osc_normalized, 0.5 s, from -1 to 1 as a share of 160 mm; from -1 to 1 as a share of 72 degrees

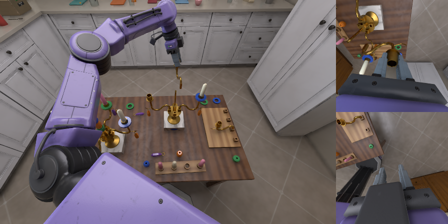R 523 -359 407, 0 0 -100, 39 -92 0, 35. L 659 273 358, 8 -29 -95, 96 28 0, 27. Base. Head 29 54. Camera 115 35 745, 51 28 -81, 48 -88 0

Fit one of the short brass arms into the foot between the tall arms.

[0.000, 0.000, 0.000, 0.000, 0.000, 0.000, 0.25, -0.084, 0.001, -0.454, -0.001, -0.002, -0.077, 0.65, 0.000, 0.000, 0.000, 0.000, 0.000]
